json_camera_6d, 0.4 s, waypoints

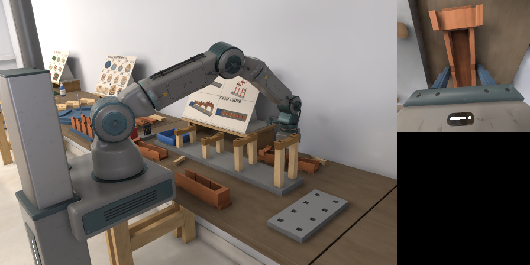R 349 106 1285, 5 95 32, 65 -27 71, 66. Base. Camera 548, -5 -95 -32
{"arm": {"position": [0.349, 0.106, 1.285], "rotation": [-0.757, -0.170, 0.631, 0.651, -0.272, 0.708], "gripper": 0.066}, "base": [0.000, 0.000, 0.000]}

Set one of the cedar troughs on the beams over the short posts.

{"arm": {"position": [0.349, 0.107, 1.285], "rotation": [-0.757, -0.170, 0.631, 0.651, -0.273, 0.708], "gripper": 0.038}, "base": [0.000, 0.000, 0.000]}
